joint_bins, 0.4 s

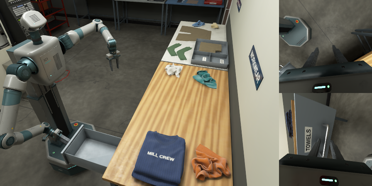R joints 7 50 -97 110 -60 -78 28, 316 -275 681, 87 0 -49, -49 -1 -87, 42. L joints 109 84 -121 130 83 -80 16, 397 448 987, 0 0 -100, 50 87 0, 60. Torso joints 788. Base. Camera 1147 -934 1941, -26 73 -63, 95 33 -2

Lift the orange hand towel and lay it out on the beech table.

120 132 126 137 122 122 127 83 128 128 128 128 128 128 128 120 128 128 128 128
